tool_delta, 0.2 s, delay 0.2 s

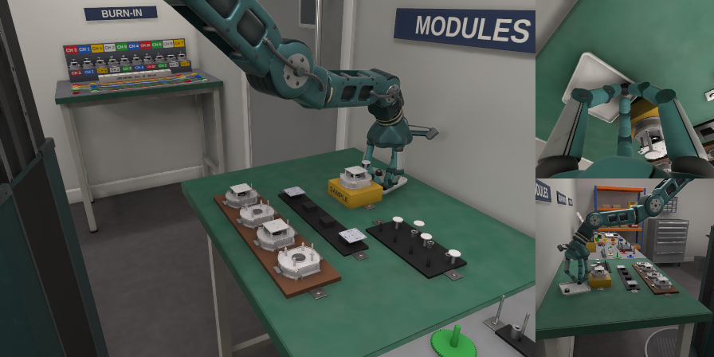R 272 402 854, 0 100 -1, -68 0 -74, 14, tips 0 -15 153, 13 8 152, -13 8 153. Base. Camera 429, -1 42 91, 100 2 0

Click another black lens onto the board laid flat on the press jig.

R493497500500500500499t500501500i500500500m500500500 B500500500
